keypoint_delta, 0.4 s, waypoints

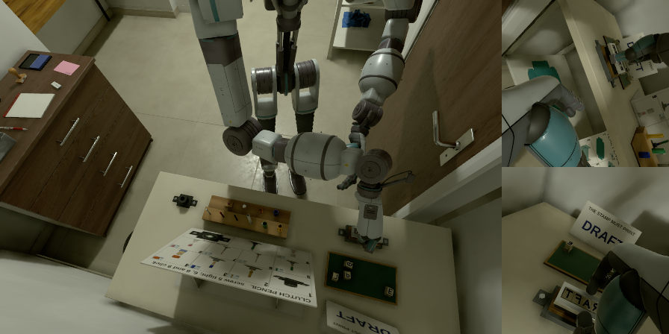R 285 853 178, 9 99 -11, -26 -8 -96, 16, tips 25 32 134, 26 82 135, 9 56 79. L 225 876 422, -88 15 -45, -46 -47 75, 119, tips 21 14 152, 30 -130 154, 6 -130 154. Base. Camera 890, -9 89 45, 100 10 0

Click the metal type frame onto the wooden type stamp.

R500503500497499487505502516t501505498i501492497m500500500 L500500500t500500500i500500500m500500500 B500500500
